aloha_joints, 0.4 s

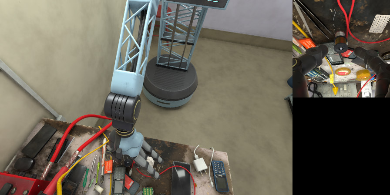R joints 12 73 13 54 -10 35 -92, 1034 -73 59, 34 6 -94, 0 100 7, 52, tips 0 -38 176, 30 123 159, 0 37 178, -30 123 159. Torso joints 565. Camera 1128 21 681, -54 -13 -83, -26 97 1
[0.204, 1.268, 0.229, 0.947, -0.171, 0.606, -1.608, 0.34, 0.000, -0.038, 0.176, 0.030, 0.123, 0.159, 0.000, 0.037, 0.178, -0.030, 0.123, 0.159, 0.565]

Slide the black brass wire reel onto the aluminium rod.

[0.210, 1.118, 0.231, 1.112, -0.171, 0.594, -1.579, 0.57, 0.000, -0.057, 0.176, 0.030, 0.124, 0.157, 0.000, 0.055, 0.178, -0.030, 0.124, 0.157, 0.565]
